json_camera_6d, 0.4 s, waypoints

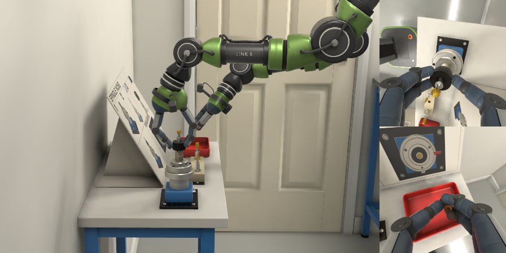R 24 -3 1905, -57 65 50, 25 -45 86, 0, tips 0 -7 145, 12 7 146, -12 10 147. L -31 39 1496, 17 94 29, -98 18 1, 25, tips 0 21 145, 12 -21 146, -12 -22 147. Base. Camera 626, 0 -96 -28
{"right": {"position": [0.024, -0.003, 1.905], "rotation": [-0.786, -0.612, -0.094, 0.247, -0.449, 0.859], "gripper": 0.000, "thumb": [0.000, -0.007, 0.145], "index": [0.012, 0.007, 0.146], "middle": [-0.012, 0.010, 0.147]}, "left": {"position": [-0.031, 0.039, 1.496], "rotation": [0.041, 0.287, -0.957, -0.984, 0.178, 0.011], "gripper": 0.025, "thumb": [0.000, 0.021, 0.145], "index": [0.012, -0.021, 0.146], "middle": [-0.012, -0.022, 0.147]}, "base": [0.000, 0.000, 0.000]}

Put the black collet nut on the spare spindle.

{"right": {"position": [0.024, -0.002, 1.905], "rotation": [-0.786, -0.612, -0.093, 0.247, -0.448, 0.859], "gripper": 0.000, "thumb": [0.000, -0.003, 0.143], "index": [0.012, 0.005, 0.146], "middle": [-0.012, 0.004, 0.145]}, "left": {"position": [-0.030, 0.041, 1.496], "rotation": [0.614, 0.232, -0.754, -0.778, 0.342, -0.527], "gripper": 0.036, "thumb": [0.000, 0.028, 0.145], "index": [0.012, -0.027, 0.146], "middle": [-0.012, -0.027, 0.147]}, "base": [0.000, 0.000, 0.000]}
